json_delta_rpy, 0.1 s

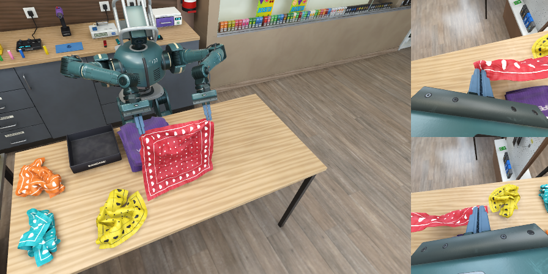R 640 -155 369, 64 -1 -77, 8 -99 8, 2. L 644 154 345, 63 -3 -77, -35 -90 -25, 2. Base. Camera 1395 -265 1102, -61 33 -72, 42 90 6

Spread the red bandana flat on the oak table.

{"right": {"position": {"x": 0.2, "y": -1.4, "z": 10.8}, "rotation": {"roll": 0.0, "pitch": -0.6, "yaw": 0.2}, "grip": 0.00}, "left": {"position": {"x": -0.9, "y": 1.6, "z": 13.1}, "rotation": {"roll": 0.2, "pitch": -0.6, "yaw": -0.2}, "grip": 0.00}}
